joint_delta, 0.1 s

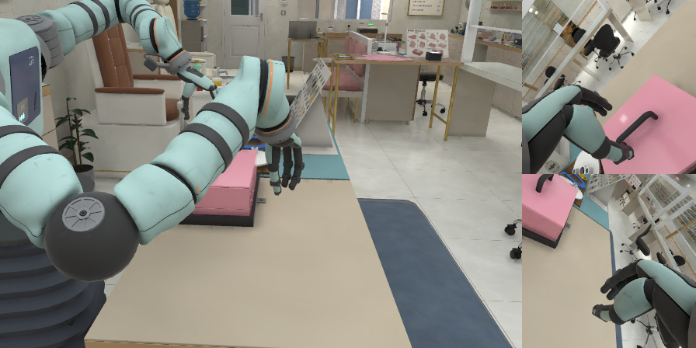R joints 48 52 -21 106 98 -95 28, 519 -198 182, 0 0 -100, 71 71 0, 19, tips 13 24 105, 18 55 105, 3 55 105. L joints 98 80 -86 138 83 -74 96, 421 168 216, 0 0 -100, -97 26 0, 60, tips 12 -3 104, 17 -75 105, 4 -75 105. Torso joints 259. Base. Camera 331 -881 466, 20 91 -35, 98 -21 2

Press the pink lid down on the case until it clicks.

done
